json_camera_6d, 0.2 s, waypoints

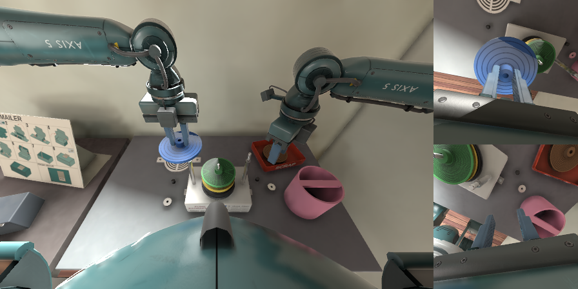R 165 25 390, 1 70 71, 72 -50 48, 41. L -97 -12 378, -1 70 72, 100 1 0, 24. Base. Head 0 46. Camera 557, 0 -70 -72
{"right": {"position": [0.165, 0.025, 0.390], "rotation": [-0.689, -0.515, 0.510, 0.725, -0.496, 0.479], "gripper": 0.041}, "left": {"position": [-0.097, -0.012, 0.378], "rotation": [0.004, -0.717, 0.697, 1.000, 0.007, 0.001], "gripper": 0.024}, "base": [0.000, 0.000, 0.000], "head": [0.000, 0.801]}

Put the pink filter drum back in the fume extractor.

{"right": {"position": [0.213, 0.045, 0.403], "rotation": [-0.835, -0.390, 0.389, 0.551, -0.600, 0.580], "gripper": 0.041}, "left": {"position": [-0.046, -0.009, 0.377], "rotation": [0.003, -0.718, 0.696, 1.000, 0.003, -0.002], "gripper": 0.000}, "base": [0.000, 0.000, 0.000], "head": [0.000, 0.801]}
